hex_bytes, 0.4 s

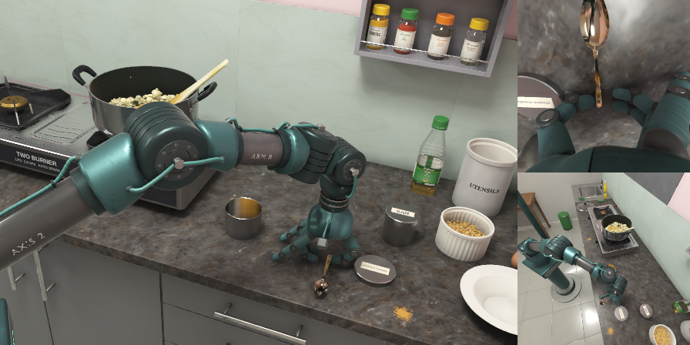R 187 743 859, 0 100 -1, -96 0 27, 26, tips 0 -24 128, 35 101 131, 12 21 130, -12 21 130, -35 101 131. Camera 749, 3 53 85, 100 -6 0

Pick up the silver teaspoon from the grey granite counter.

7FE7FF868800800800CB4800800800800800800800800800800800800800800800
